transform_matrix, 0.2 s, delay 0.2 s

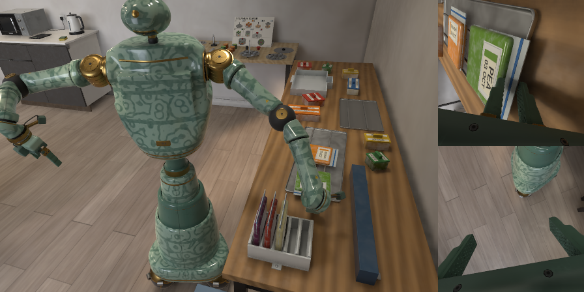R 294 -397 1094, -31 14 -94, 42 91 0, 110. L 284 586 890, -74 19 -65, 63 -16 -76, 20. Base. Camera 1145 309 1702, -83 -7 -55, -5 100 -6
right matrix: -0.850 0.423 -0.313 0.294 0.397 0.906 0.145 -0.397 0.345 -0.001 -0.939 1.094; gripper: 0.110
left matrix: 0.247 0.627 -0.739 0.284 0.969 -0.161 0.187 0.586 -0.001 -0.762 -0.647 0.890; gripper: 0.020
base: 0.000 0.000 0.000

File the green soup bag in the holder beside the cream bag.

right matrix: -0.850 0.423 -0.313 0.294 0.397 0.906 0.145 -0.397 0.345 -0.001 -0.938 1.094
left matrix: 0.247 0.627 -0.738 0.285 0.969 -0.161 0.188 0.586 -0.001 -0.762 -0.648 0.890; gripper: 0.005
